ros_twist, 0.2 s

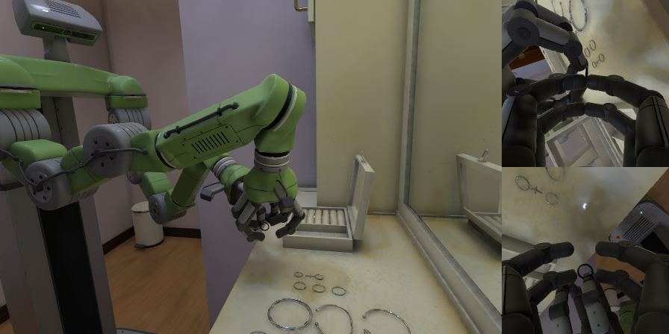R 638 -156 75, -15 25 -96, -86 -50 0, 22, tips 18 -19 131, 18 18 130, -18 19 131, -18 -18 131. L 640 -126 90, 71 -47 -53, -29 49 -82, 0, tips 18 7 131, 18 -6 130, -18 -6 131, -18 6 131. Camera 752 -654 311, -26 94 -20, 96 26 -5

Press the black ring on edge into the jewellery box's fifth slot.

right_twist: {linear: {x: 0.000, y: 0.000, z: 0.000}, angular: {x: 0.00, y: 0.00, z: 0.00}}
right_gripper: {position: 0.022}
right_thumb: {thumb_x: 0.000, thumb_y: 0.000, thumb_z: 0.000}
right_index: {index_x: 0.000, index_y: 0.000, index_z: 0.000}
right_middle: {middle_x: 0.000, middle_y: 0.000, middle_z: 0.000}
right_ring: {ring_x: 0.000, ring_y: 0.000, ring_z: 0.000}
left_twist: {linear: {x: -0.001, y: 0.002, z: 0.003}, angular: {x: 0.00, y: 0.00, z: 0.00}}
left_gripper: {position: 0.000}
left_thumb: {thumb_x: 0.000, thumb_y: 0.000, thumb_z: 0.000}
left_index: {index_x: 0.000, index_y: 0.000, index_z: 0.000}
left_middle: {middle_x: 0.000, middle_y: 0.000, middle_z: 0.000}
left_ring: {ring_x: 0.000, ring_y: 0.000, ring_z: 0.000}
